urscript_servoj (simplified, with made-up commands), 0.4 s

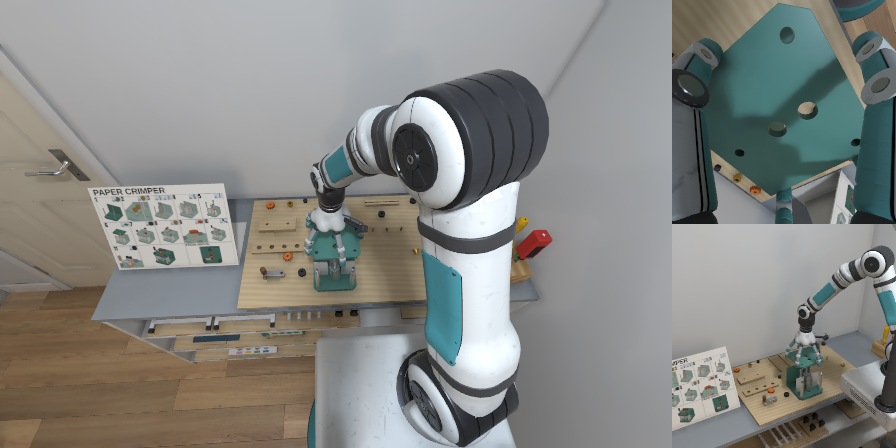R joints -23 21 119 0 39 -67, 479 177 209, 1 0 -100, 0 100 0, 151, tips 0 -88 147, 89 -29 145, 47 66 148, -48 66 148, -89 -29 145. Torso joints 768. Base. Camera 15 185 905, 59 -3 -81, -5 -100 0
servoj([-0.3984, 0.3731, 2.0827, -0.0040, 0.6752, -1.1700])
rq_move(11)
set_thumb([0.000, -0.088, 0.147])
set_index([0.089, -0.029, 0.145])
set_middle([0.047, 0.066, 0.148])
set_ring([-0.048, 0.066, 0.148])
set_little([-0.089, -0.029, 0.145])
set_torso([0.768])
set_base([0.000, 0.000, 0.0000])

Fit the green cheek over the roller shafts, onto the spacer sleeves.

servoj([-0.4139, 0.3742, 2.1319, -0.0015, 0.6354, -1.1568])
rq_move(34)
set_thumb([0.000, -0.061, 0.152])
set_middle([0.047, 0.046, 0.150])
set_ring([-0.046, 0.043, 0.150])
set_little([-0.090, -0.029, 0.145])
set_base([0.000, 0.000, 0.0002])
